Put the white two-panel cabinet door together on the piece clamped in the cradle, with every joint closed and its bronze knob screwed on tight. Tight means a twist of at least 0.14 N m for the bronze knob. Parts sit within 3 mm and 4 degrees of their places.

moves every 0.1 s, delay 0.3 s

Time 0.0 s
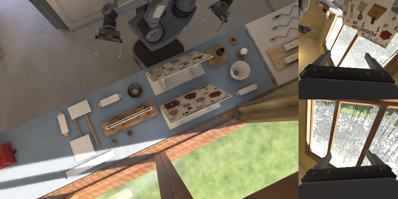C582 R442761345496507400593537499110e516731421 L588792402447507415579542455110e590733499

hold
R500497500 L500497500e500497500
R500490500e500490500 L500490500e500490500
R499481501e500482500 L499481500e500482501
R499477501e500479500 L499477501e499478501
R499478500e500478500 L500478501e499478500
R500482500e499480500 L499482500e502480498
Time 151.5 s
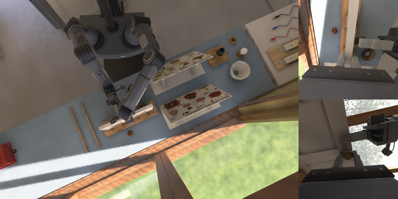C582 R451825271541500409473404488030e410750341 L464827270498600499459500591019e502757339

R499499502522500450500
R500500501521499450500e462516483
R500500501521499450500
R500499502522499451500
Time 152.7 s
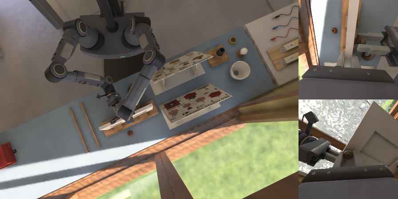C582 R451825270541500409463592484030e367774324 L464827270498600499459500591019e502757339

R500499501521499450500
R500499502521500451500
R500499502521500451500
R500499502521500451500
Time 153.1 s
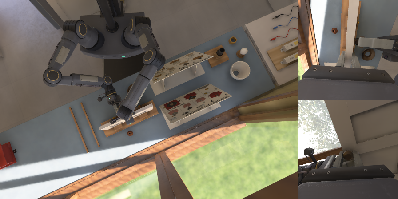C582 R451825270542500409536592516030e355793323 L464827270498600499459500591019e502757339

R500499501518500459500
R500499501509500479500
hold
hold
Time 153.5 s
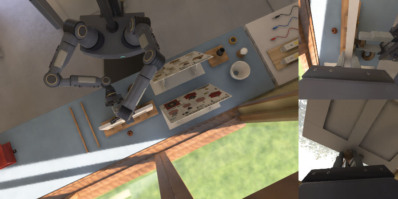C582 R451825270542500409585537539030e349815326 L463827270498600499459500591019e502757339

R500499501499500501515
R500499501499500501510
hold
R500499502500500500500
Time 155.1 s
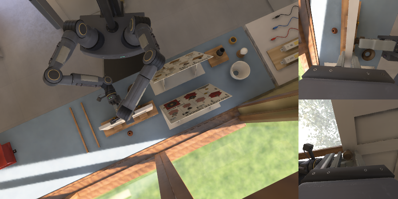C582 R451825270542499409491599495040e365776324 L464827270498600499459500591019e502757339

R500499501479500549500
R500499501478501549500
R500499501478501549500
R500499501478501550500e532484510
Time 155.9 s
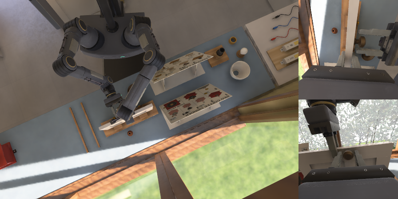C582 R451825270542499409410484459040e393755333 L464827270498600499459500591019e502757339

R500499501478501549500
R500500501478501550500
R500500501478501550500
R499499501478501550500
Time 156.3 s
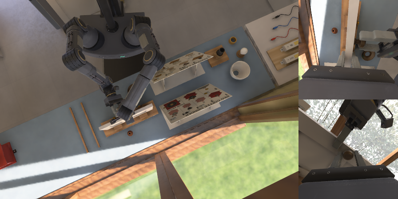C582 R451825271542499409448418476040e408750340 L464827270498600499459500591019e502757339

R500499501478501549500
R500499501478500550500
R499499501478500549500
R499499502478501550500
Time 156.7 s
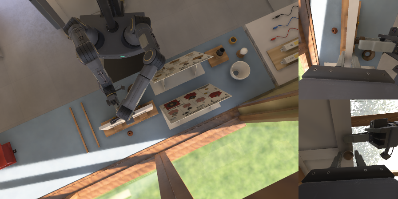C582 R451825270542500409518402509040e424751350 L464827270498600499459500591019e502757339

R499500502479501546500e535518524
R500499501486500531500
R499499500494500512500
R499499501
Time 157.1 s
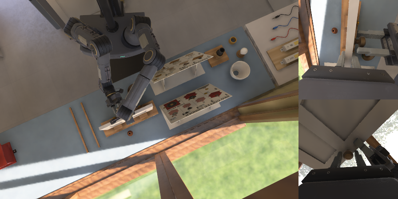C582 R451824271542500409577447535040e441757361 L464827270498600499459500591019e502757339

hold
hold
hold
R499499501500501500460
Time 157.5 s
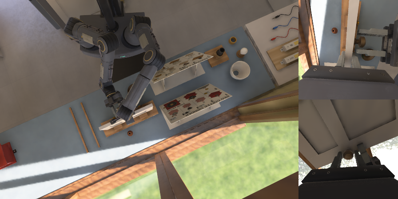C582 R451825270542499409585466540040e443758362 L464827270498600499459500591019e502757339

hold
hold
hold
hold
hold
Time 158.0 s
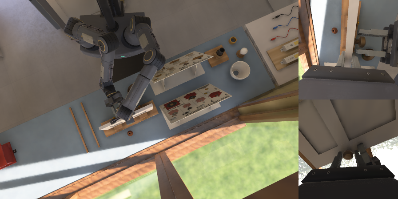C582 R451825271541500409586466539040e443758363 L464827270498600499459500591019e502757339

R500499501504499490500
R500500501513499471500
R500500501519500457500
R500500501522500451500
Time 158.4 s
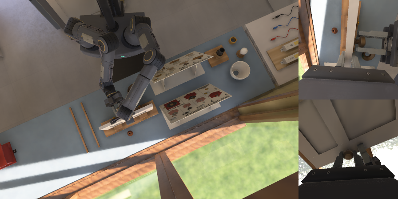C582 R451825271541500409585464539030e442758361 L464827270498600499459500591019e502757339

R500499501522499450500
R500499501522499450500
R500499501521499451500
R500499501522499450500
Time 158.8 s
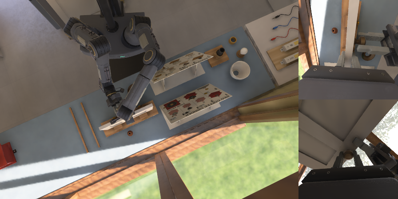C582 R451825270541500409544413520030e426751351 L464827270498600499459500591019e502757339

R500499501521499451500
R500499501521500451500
R500499501522500450500
R500499501522499450500e461511481
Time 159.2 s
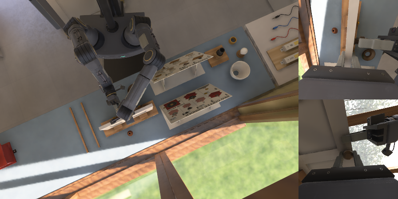C582 R451825270541500409473404488030e410750342 L464827270498600499459500591019e502757339

R500499501521499451500
R500499501522500450500
R500499501522500450500
R500499501521499451500
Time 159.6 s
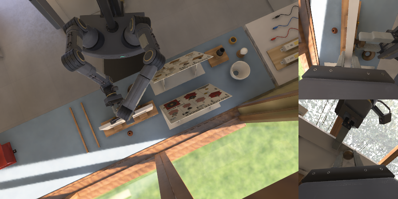C582 R451825270542500409419455463030e395754334 L464827270498600499459500591019e502757339

R500499501521499450500
R500499501522500450500
R500499501521500451500
R500499501521499450500
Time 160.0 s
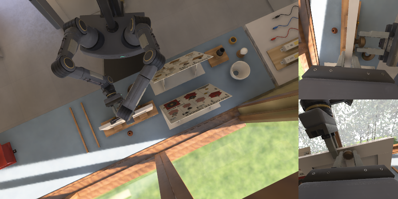C582 R451825270541500409415535461030e380762328 L464827270498600499458500591019e502757339

R500499501521499451500
R500499501522499450500e468541494
R500499501521500451500
R500499501522500449500
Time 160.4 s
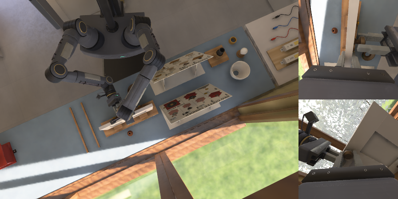C582 R451825270541500409464592484030e367774324 L464827270498600499458500591019e502757339

R500499501521500451500
R500499501521500450500
R500499501521500450500
R500499501521500451500
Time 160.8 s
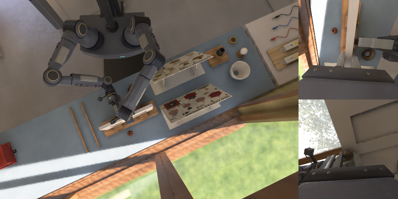C582 R451825270541500409535592516030e355793323 L464827270498600499459500591019e503757339

R500499501517500459500
R500499501509500479500
R500499501502500495500
hold
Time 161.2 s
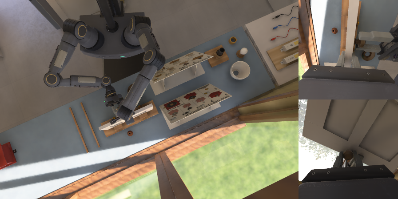C582 R451825270541500409585536539030e349815327 L464827270498600499459500591019e502757339

hold
R500499501499500500514
R500499501499500500510
hold
hold
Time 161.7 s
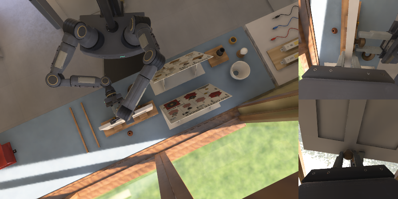C582 R451825270542500409588525540030e349817327 L463827270498600499459500591019e502757339

hold
hold
R501500501496500510500
R501500501488500529500
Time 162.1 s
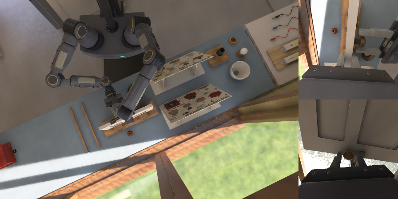C582 R451824270542499409588526540040e349817327 L463827270498600499459500591019e502757339

R500499501481500543500
R500499502479500549500
R500499501478501550500
R500499501478500549500
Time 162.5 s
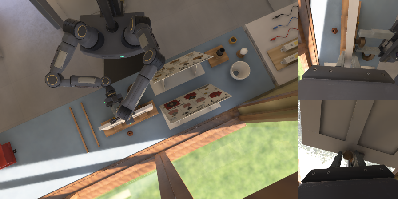C582 R451825270542500409577553535040e351805325 L463827270498600499459500591019e502757339

R500499501478500550500
R500499501479501549500
R500499501479501549500
R500499501478501550500
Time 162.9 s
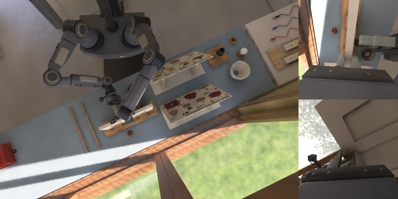C582 R451825270542499409517598507040e361783323 L464827270498600499459500591019e502757339

R500499501478500550500
R500500501479500549500
R500499501478501550500
R500499501478501550500
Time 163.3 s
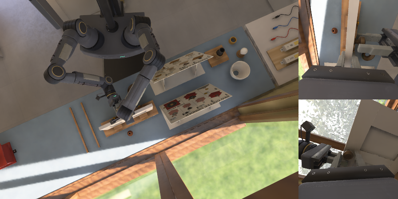C582 R451825270542499409448582475040e374767326 L464827270498600499459500591019e502757339

R500499501479501549500
R500499501479501549500
R500500502478501551500e532487513
R500500501478501550500
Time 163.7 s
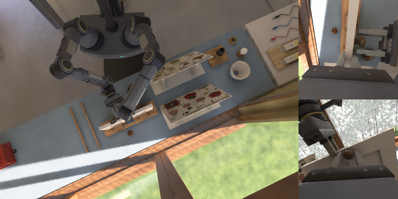C582 R451825270542499409410515458040e388757331 L464827270498600499459500591019e502757339

R500499501478500550500
R500499501478500549500
R500500502479501548500
R500500501478501549500
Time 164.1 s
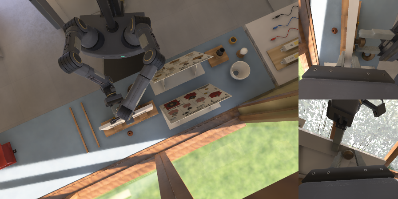C582 R451825270542499409429438468040e402751337 L464827270498600499459500591019e502757339

R500499501478501550500
R499499501478501550500
R499499501478501549500
R499500501478500549500
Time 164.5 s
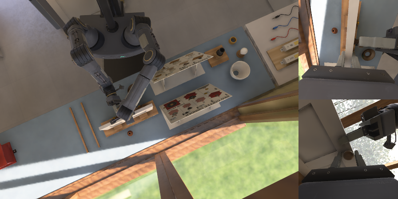C582 R451825270542499409491400496040e418750346 L464827270498600499459500591019e502757339

R500499501478500549500
R500499502478501550500
R500499502482501540500
R499499501491501520500
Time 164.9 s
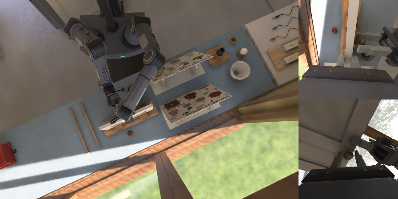C582 R451825270542500409559424528040e435754356 L464827270498600499459500591019e502757339

hold
R499499501500500500500
R499500501
hold
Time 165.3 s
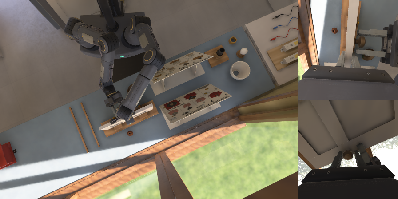C582 R451824270542500409585466539040e443758363 L464827270498600499459500591019e502757339

R499499501500500500460
hold
hold
hold
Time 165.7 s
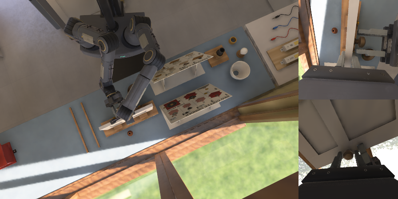C582 R451825270542500409585466539040e443758363 L464827270498600499459500591019e502757339

hold
hold
R500500501504500490500
R500500501512500471500
R499500501519500457500e465483474
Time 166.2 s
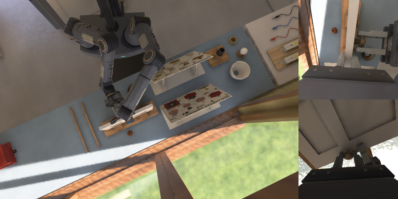C582 R451825270542500409585466539030e443758363 L464827270498600499459500591019e502757339

R500500501521500452500
R500500501521500452500
R500500501522499451500
R500500501522499451500
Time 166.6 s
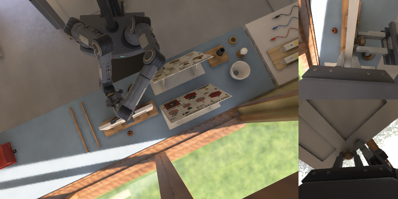C582 R451825270541499409560425528030e431753354 L464827270498600499459500591019e502757339

R500499502521499452500
R500499502522499451500
R500499501521499452500
R500499501521500452500
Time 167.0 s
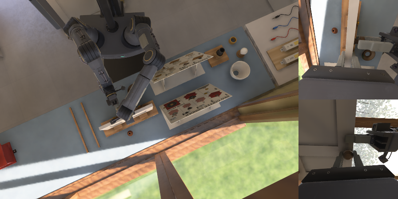C582 R451825270541499409492400497030e415750344 L464827270498600499459500591019e502757339

R500499501521500452500
R500499501521499452500
R500499501522499450500
R500499501521499451500e463518484
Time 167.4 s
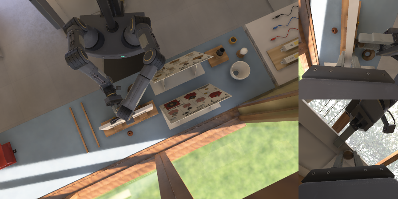C582 R451825270541500409431435469030e400752336 L464827270498600500459500591019e503757339

R500499502521499452500
R500499501521499452500
R500499501521499452500
R500499501521499452500
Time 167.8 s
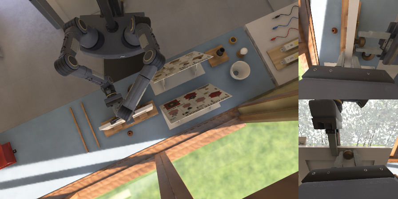C582 R451825270541500409409510459030e385759329 L464827270498600499458500591019e502757339

R500499502521499452500
R500499502521500451500
R500499501520500451500
R500499501521499450500
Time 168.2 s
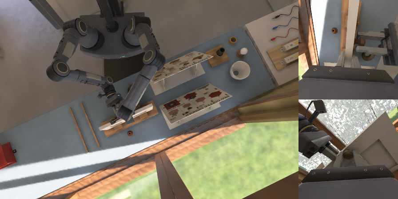C582 R451825270541500409443578474030e371769325 L464827270498600499458500591019e502757339

R500499501521499451500
R500499501519500454500
R500499501516500461500
R500499501514500467500e485539502
